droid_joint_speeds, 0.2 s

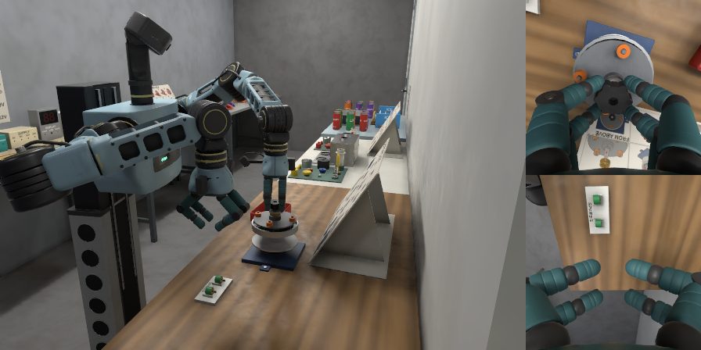R joints 128 89 -110 123 -80 104 -135, 360 -364 186, 0 0 -100, 99 -17 0, 22, tips 19 -19 109, 19 19 109, -19 19 109, -19 -19 109. L joints 123 -15 -122 66 -42 73 157, 449 -112 149, 0 0 -100, -8 100 0, 20, tips 19 19 130, 19 -17 130, -19 -19 131, -19 17 130. Torso joints 644. Base. Camera 570 -1043 517, -15 94 -30, 99 16 0

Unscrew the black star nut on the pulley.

[0.00, 0.00, 0.00, 0.00, 0.00, 0.00, 0.00, 0.80, 0.000, 0.000, 0.000, 0.000, 0.000, 0.000, 0.000, 0.000, 0.000, 0.000, 0.000, 0.000, -0.01, 0.00, 0.00, -0.01, -0.01, 0.01, -0.02, 0.95, 0.001, 0.029, 0.009, 0.000, -0.037, 0.015, 0.000, -0.044, 0.017, 0.000, 0.032, 0.014, 0.000, 0.000, 0.000, 0.00]
